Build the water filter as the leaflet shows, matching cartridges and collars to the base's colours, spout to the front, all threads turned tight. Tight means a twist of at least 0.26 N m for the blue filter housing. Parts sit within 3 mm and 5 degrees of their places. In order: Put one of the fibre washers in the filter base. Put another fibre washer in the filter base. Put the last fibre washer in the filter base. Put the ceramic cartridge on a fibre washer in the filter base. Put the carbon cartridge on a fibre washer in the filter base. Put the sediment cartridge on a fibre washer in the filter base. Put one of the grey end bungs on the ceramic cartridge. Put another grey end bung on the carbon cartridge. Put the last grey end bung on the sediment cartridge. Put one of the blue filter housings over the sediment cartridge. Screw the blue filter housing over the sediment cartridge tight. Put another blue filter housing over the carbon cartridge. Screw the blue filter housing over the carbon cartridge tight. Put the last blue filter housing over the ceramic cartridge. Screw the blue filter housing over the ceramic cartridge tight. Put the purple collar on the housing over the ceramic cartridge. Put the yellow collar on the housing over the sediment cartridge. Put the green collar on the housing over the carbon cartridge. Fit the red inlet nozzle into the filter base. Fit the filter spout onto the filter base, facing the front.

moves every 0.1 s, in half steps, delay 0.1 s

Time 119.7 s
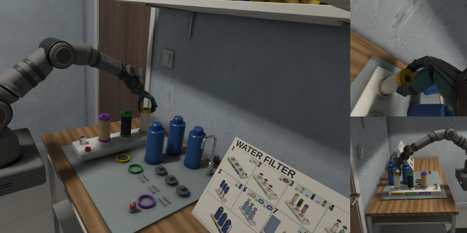C523 R478609519500600500595500533045t513510605i521568605m506568605e408538448

Rt500498500i500502500m500502500
Rt500494500i500506500m500506500
Rt500494500i500506500m500506500
hold
Rt500498500i499502500
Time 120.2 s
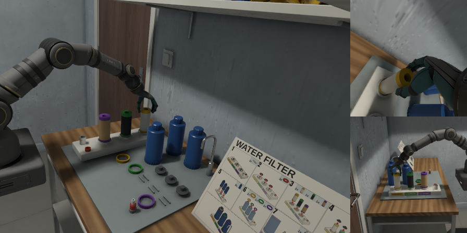C523 R478609519500600500595500533055t513506605i521573606m506573605e408538448

hold
hold
R501480497
R503462492t500503500i500498500m499497500
R514452468500496500500t500508500i500492500m499492500
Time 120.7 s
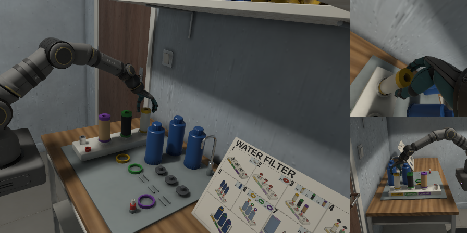C523 R478607519500600500595500533059t513503605i520575605m506575605e408538448

R526458434500490500500t500512500i500489500m500488500
R539466403500486500500t500511500i500489500m500489500
R547470382500484500500t500503500i500499500m500498500
R550474372498484501500t500507499i500497499m500497499
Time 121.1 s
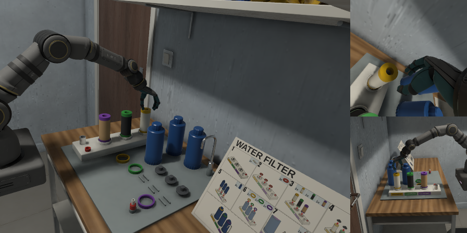C523 R483600508500600501593500538036t513515605i520564606m505563605e408532441

R553476369498484501500t500502500i500498500m500498500
R553482369498482501500
R555486370500482500500t500506499i500494499m500495499
R557496369500478500500t500502500i500499500m500499500
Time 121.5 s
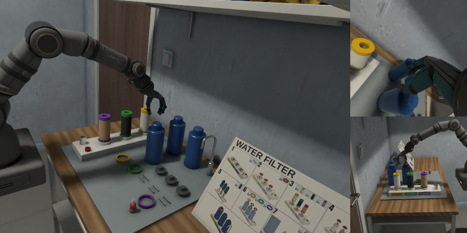C523 R491597485500600500588500547032t513517605i520562605m505561605e410525427

R560506372500474500500t500499500e539510407
R562526376500470500500m500502501
R566542380500468500500t500498500
R566556385500470500500m500501500
